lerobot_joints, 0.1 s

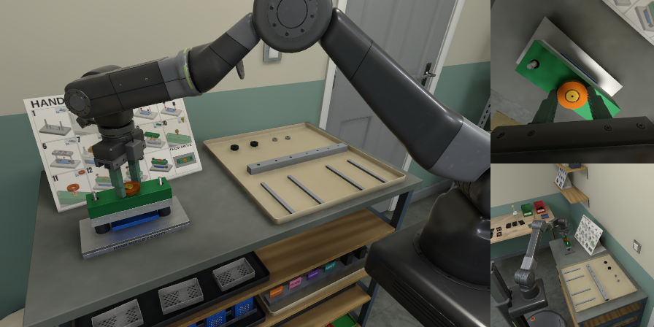R joints -55 64 41 0 75 10, 512 541 124, 0 -1 -100, 72 -70 0, 45. Torso joints 539. Base. Camera -113 575 499, 77 -42 -48, -46 -89 3
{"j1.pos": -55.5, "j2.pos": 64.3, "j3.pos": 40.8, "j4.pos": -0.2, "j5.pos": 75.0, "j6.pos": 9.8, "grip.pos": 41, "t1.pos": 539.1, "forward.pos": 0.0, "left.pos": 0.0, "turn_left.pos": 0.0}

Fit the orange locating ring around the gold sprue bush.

{"j1.pos": -55.3, "j2.pos": 64.5, "j3.pos": 40.9, "j4.pos": 0.1, "j5.pos": 74.5, "j6.pos": 9.6, "grip.pos": 32, "t1.pos": 539.1, "forward.pos": -0.1, "left.pos": 0.0, "turn_left.pos": 0.0}
